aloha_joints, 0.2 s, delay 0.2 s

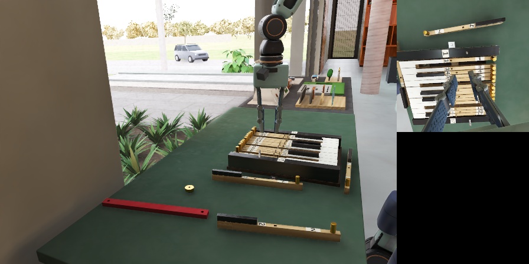R joints 21 30 27 123 -26 32 -77, 429 15 126, 0 -1 -100, 98 21 0, 29. Torso joints 445. Base. Camera 243 867 405, 42 -85 -32, -90 -43 -5
[0.368, 0.522, 0.478, 2.148, -0.454, 0.566, -1.339, 0.21, 0.445, 0.000, 0.000, 0.000]

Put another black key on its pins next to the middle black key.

[0.342, 0.638, 0.645, 2.024, -0.613, 0.670, -1.778, 0.21, 0.445, 0.000, 0.000, 0.000]
